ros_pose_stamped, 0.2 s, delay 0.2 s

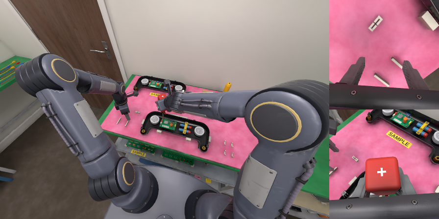R 469 164 197, 51 49 -71, 70 -72 1, 42. L 417 385 64, 0 0 -100, -78 -62 0, 69. Base. Camera 43 23 715, 58 17 -79, 29 -96 0
right_pose: {position: {x: 0.4688, y: 0.1641, z: 0.1967}, orientation: {x: -0.856, y: -0.349, z: -0.355, w: 0.141}}
right_gripper: {position: 0.0418}
left_pose: {position: {x: 0.4171, y: 0.3846, z: 0.0638}, orientation: {x: 0.900, y: -0.435, z: 0.001, w: 0.002}}
left_gripper: {position: 0.0695}
base: {forward: 0.0000, left: 0.0000, turn_left: 0.000}

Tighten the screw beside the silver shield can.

right_pose: {position: {x: 0.4693, y: 0.1638, z: 0.1893}, orientation: {x: -0.858, y: -0.348, z: -0.351, w: 0.141}}
right_gripper: {position: 0.0305}
left_pose: {position: {x: 0.4173, y: 0.3848, z: 0.0637}, orientation: {x: 0.900, y: -0.435, z: 0.001, w: 0.002}}
